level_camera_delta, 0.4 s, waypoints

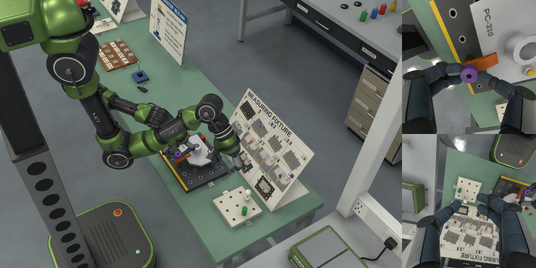R 82 1049 852, 0 100 0, -78 0 62, 28, tips 0 -23 146, 12 22 146, -12 22 147. L -93 1283 1101, -1 100 0, 99 1 10, 23, tips 0 22 129, 12 -19 131, -12 -18 130. Base. Camera 1367, 0 72 69, 100 0 0

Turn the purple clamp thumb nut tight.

R500500500499499500499t500500500i500500500m500500500 L500499502500388499508t500503500i500496500m500496500 B500500500
